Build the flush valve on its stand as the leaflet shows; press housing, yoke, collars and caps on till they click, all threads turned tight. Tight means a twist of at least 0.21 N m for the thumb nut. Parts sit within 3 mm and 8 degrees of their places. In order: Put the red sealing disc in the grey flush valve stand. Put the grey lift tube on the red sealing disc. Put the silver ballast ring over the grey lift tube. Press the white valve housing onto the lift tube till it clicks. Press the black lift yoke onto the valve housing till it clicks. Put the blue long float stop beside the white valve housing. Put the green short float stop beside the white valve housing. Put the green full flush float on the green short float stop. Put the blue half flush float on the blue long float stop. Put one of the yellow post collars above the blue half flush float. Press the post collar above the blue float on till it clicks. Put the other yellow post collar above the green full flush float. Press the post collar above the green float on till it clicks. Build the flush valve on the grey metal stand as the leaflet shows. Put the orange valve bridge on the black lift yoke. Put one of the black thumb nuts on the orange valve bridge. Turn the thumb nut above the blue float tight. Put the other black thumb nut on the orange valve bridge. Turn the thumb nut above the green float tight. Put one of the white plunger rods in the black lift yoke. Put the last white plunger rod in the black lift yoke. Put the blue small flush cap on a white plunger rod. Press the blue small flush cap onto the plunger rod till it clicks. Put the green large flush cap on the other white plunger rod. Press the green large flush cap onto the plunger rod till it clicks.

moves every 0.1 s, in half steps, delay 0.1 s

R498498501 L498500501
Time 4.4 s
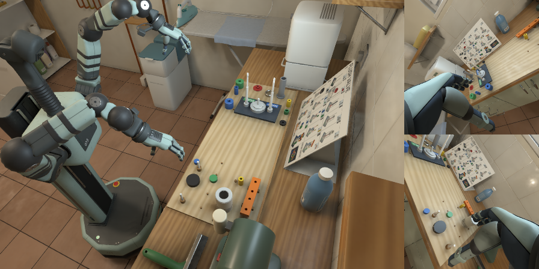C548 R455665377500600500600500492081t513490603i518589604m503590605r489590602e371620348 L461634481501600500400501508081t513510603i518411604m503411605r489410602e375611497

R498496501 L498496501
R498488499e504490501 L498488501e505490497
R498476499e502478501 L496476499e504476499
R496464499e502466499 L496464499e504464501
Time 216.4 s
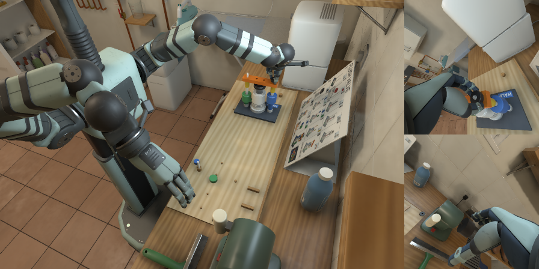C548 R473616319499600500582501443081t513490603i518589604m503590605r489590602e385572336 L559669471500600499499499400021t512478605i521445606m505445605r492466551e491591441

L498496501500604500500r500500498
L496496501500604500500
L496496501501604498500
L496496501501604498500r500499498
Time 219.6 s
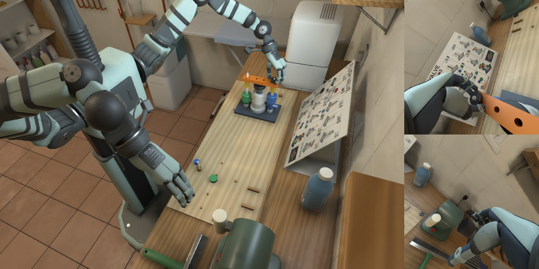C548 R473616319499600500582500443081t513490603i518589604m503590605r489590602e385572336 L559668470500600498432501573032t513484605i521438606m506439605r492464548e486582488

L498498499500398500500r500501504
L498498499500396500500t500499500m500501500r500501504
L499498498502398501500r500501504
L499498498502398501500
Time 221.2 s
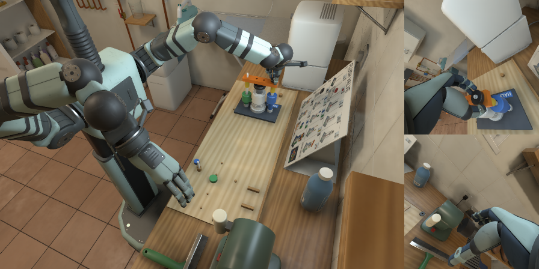C548 R473616319499600500582500443081t513490603i518589604m503590605r489590602e385572336 L559668471501600499512499401034t513484605i520437605m506438605r492466555e495596442

L498500501499466502500
L497498503499466502500
L495498503500466500500
L496498501500466500500
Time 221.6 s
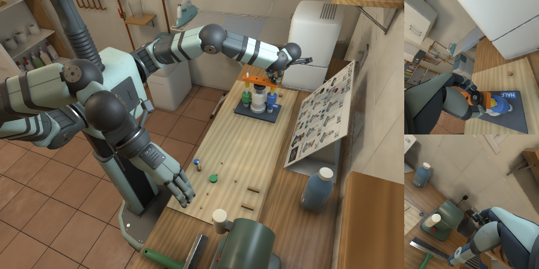C548 R473616319499600500582501443081t513490603i518589604m503590605r489590602e385572336 L559668471500600500536500407034t513484605i520437605m506438605r492466555e498605441

L496498501500464500500
L498500501500446500500
L498502499498422499500e535572550
L498500501500436500500
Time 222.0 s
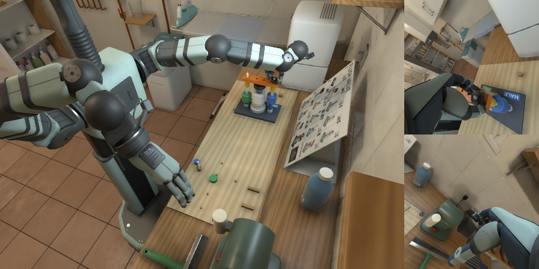C548 R473616319499600500582500443081t513490603i518589604m503590605r489590602e385572336 L559668471500600500561500421034t513484605i520437605m506438605r492466555e502614443

L494496507500470500500
hold
hold
hold
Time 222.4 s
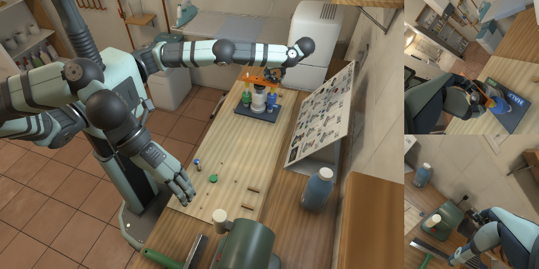C548 R473616320499600500582500443081t513490603i518589604m503590605r489590602e385572336 L560668472500600500581500442034t513484605i520437605m506438605r492466556e505620449

L496498499
hold
hold
Le505524506
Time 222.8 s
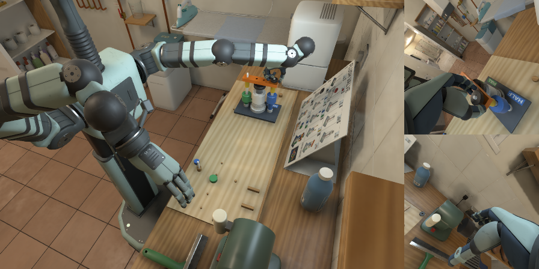C548 R473616319499600500582501443081t513490603i518589604m503590605r489590602e385572336 L559668471501600500581500441034t513484605i520437605m506438605r492466556e505620449

Lt500497500i500502500m500503500
L496500499t500495500i500504500m500505500
L496498499499500502500m500505500
Lt499495500i500504500m500505500
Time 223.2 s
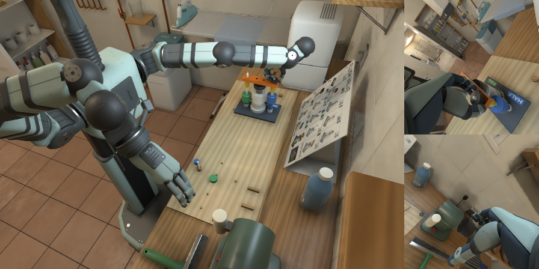C548 R473616319499600500582500443081t513490603i518589604m503590605r489590602e385572336 L560668471501600500581500441030t513482605i520439605m506440605r492466556e505622450

L496498501500502500500t499496500i500504500m500501500
L496498501500506500500t499500500i500504501
L496500499500520500500t500499499i499500500m500502499
L494500500501544498500t501490498i499504499m500507498r500500499
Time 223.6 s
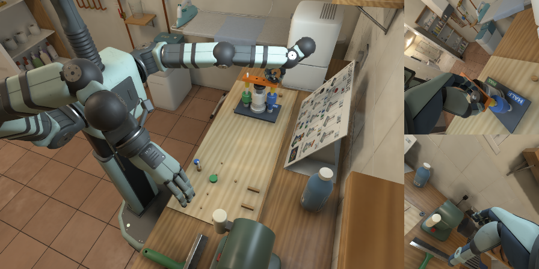C548 R473616319499600500582500443081t513490603i518589604m503590605r489590602e385572336 L560668471500600500580500440025t513479605i521442606m506441606r492466556e506622450

L494498498501568498500t502480494i498508497m499511496r500500497
L494496500500586500500t503474491i499512496m499513495
L495496503500598500500t502475491e457386491
L494496505502604501500i499512496m500512495r500500498
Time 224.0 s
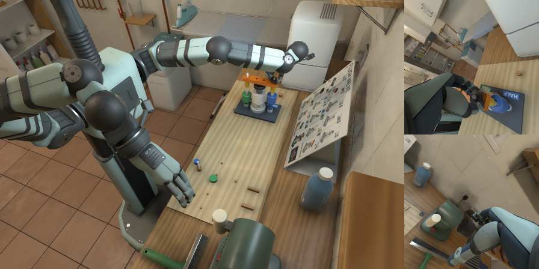C548 R473616319499600500582501443081t513490603i518589604m503590605r489590602e385572336 L560669471500600499547499412022t514477604i520443605m505444605r492466553e500610441

L495494503501606498500t500477492i498510497m500510496r500500498
L497494503501602498500t500476491i498511497m500511496r500500498
L499494504501602498500t500475491i498512497r500500498
L499494502501602498500r500500498
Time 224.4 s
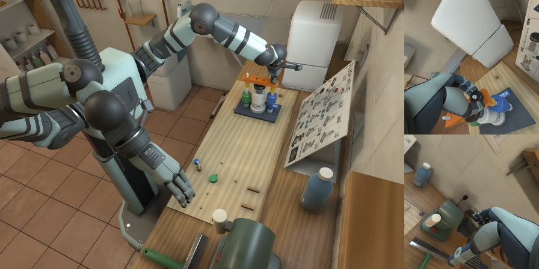C548 R473616319499600500582501443081t513490603i518589604m503590605r489590602e385572336 L559669470499600499472499404021t514477604i520443605m505444605r492466551e490586448

L499494502499602498500t499475491r500500498
L499496504498602499500
L499496504498604499500t499478492i499511496m500511496r500499498e481474578
L499496502499602498500t500476491i499513496m500512495
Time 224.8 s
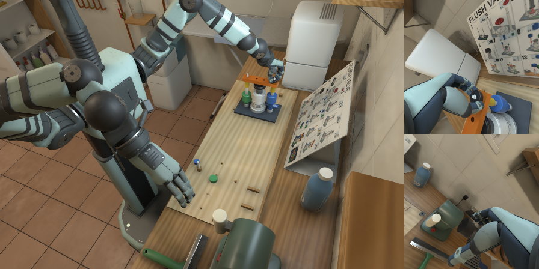C548 R473616319499600500582501443081t513490603i518589604m503590605r489590602e385572336 L559669470499600499414499449021t513477604i520443605m505444605r492466549e482575462

L499496502499602498500
L499494502500604500500i498512496r500499499
L499494502500604500500t500478492i498511497m500511496
L498496499500604500500t500476491i498512496m500512495r500499499
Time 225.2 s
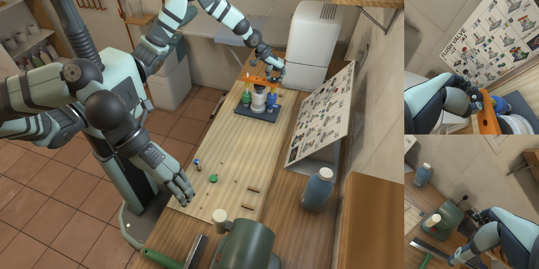C548 R473616319499600500582500443081t513490603i518589604m503590605r489590602e385572336 L559669470500600499402500521021t513477604i520443605m505444605r492465547e481574479

L498496499499604498500
L498496499498604499500
L499496498500604500500
L497496495500604500500
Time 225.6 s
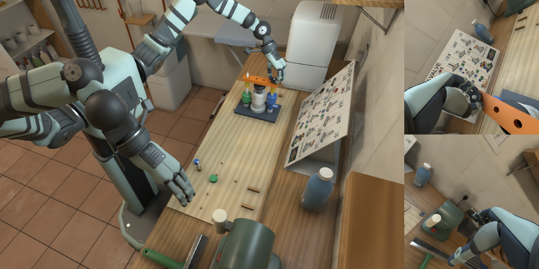C548 R473616320499600500582500443081t513490603i518589604m503590605r489590602e385572336 L559669470500600498451501587021t512477604i520443605m505444605r492464546e490589493

L497496495500602500500
L497496497502596499500e550608508
L496496499502582499500e537586494
L496496499500550500500
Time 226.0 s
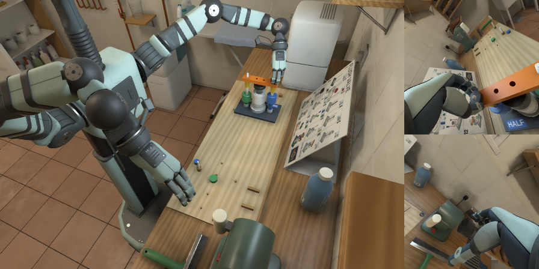C548 R473616320499600500582500443081t513490603i518589604m503590605r489590602e385572336 L559669471501600500521500598021t512478604i520444605m505445605r492464546e499609495

hold
hold
hold
L496496499499496502500t500480494i499508498m500508497
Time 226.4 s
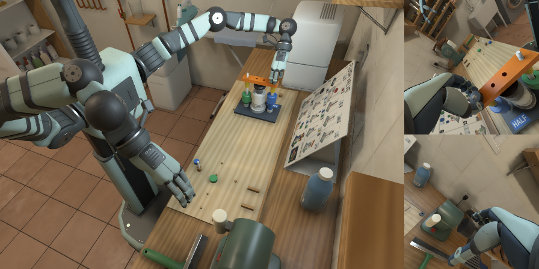C548 R473616319499600500582500443081t513490603i518589604m503590605r489590602e385572336 L559669471501600499535500594021t512478604i520444605m505445605r492464546e500611495

L496496499499490502500t500493498i500503499m500503499
L496496499502470501500t500501500i500499500m500500499
L495496496502444501500m500500499
L495496496500418500500t500501500i499499500m500499500
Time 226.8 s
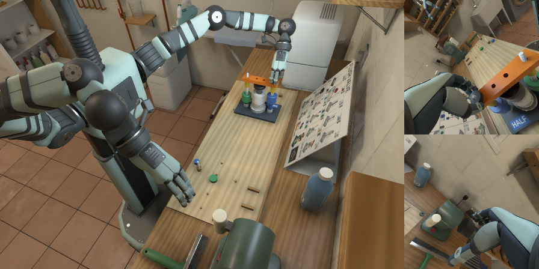C548 R473616319499600500582501443081t513490603i518589604m503590605r489590602e385572336 L560669470501600499521501598024t512480605i521443605m505443605r492464546e497605496

L494496498499404502500e451402496
L494496500500396500500t501500500i500497500m500497501
L493498502502396501500t502503499i500495500m500495500r500501503
L495498503502394501500i500496500r500501504
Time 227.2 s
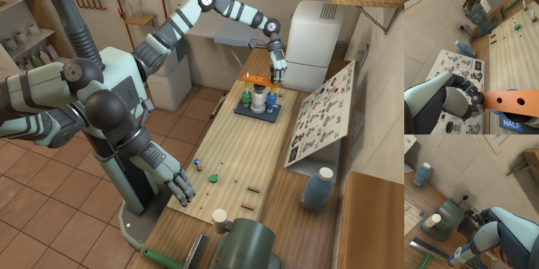C548 R473616319499600500582501443081t513490603i518589604m503590605r489590602e385572336 L559669470500600498462502593027t511482605i520442605m505442605r492464546e489589495

L498498501502396501500t501503500r500500506
L499498502502396501500t500501500r500501505
L498498499501398498500r500501504
L498498499501396498500t500499500r500501503
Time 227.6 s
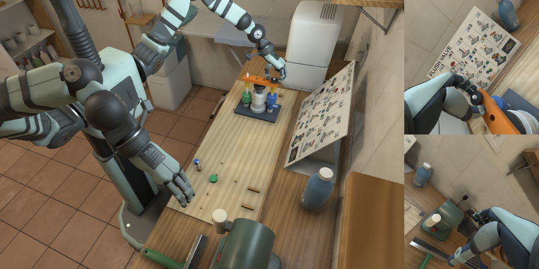C548 R473616319499600500582501443081t513490603i518589604m503590605r489590602e386572336 L559669470499600499408500540034t513485604i520438605m505438605r492465552e481577487

L496498499502398501500
L497498497502398501500
L499498498501396498500r500500501
L499500498500394500500
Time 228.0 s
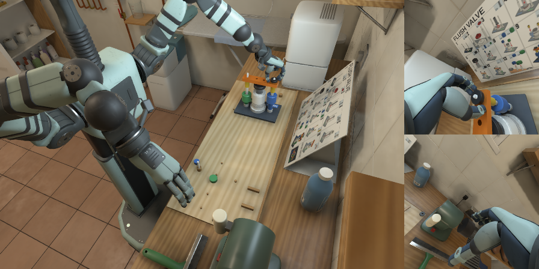C548 R473616319499600500582500443081t513490603i518589604m503590605r489590602e386572336 L559669471499600499406499467034t513484604i520438605m505438605r492466555e482573469

L498500499500396500500
L498500499500398500500
L498500501500400500500
L498500499500424500500
